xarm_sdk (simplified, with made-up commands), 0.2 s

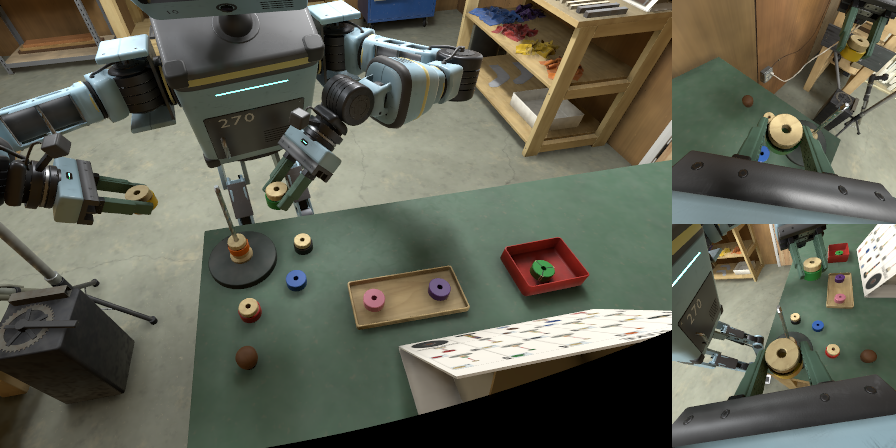R 444 -258 275, -14 78 -61, 98 17 0, 44. L 500 -34 248, 22 -76 -62, -96 -28 -1, 44. Camera 992 -92 709, -63 21 -75, 36 93 -3
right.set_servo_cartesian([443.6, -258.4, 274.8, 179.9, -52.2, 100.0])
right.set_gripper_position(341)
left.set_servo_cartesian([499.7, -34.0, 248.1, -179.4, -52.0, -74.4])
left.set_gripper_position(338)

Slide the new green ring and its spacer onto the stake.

right.set_servo_cartesian([443.6, -258.5, 274.9, 179.8, -52.3, 100.0])
right.set_gripper_position(218)
left.set_servo_cartesian([478.9, -61.4, 266.0, -179.5, -52.5, -76.4])
left.set_gripper_position(216)
